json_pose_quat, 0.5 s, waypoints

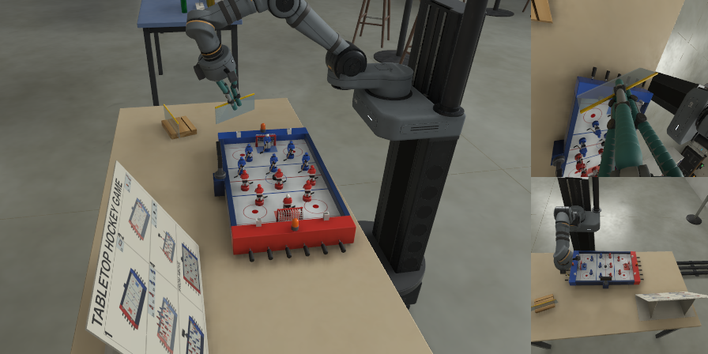R 563 -53 145, -33 -23 -91, -37 -86 35, 8. Base. Camera 703 1269 739, -15 -82 -55, -98 17 1
{"arm": {"position": [0.563, -0.053, 0.145], "rotation": [0.153, 0.954, -0.219, -0.138], "gripper": 0.008}, "base": [0.000, 0.000, 0.000]}

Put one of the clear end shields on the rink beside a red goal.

{"arm": {"position": [0.502, -0.004, 0.147], "rotation": [0.116, 0.882, -0.424, -0.170], "gripper": 0.000}}
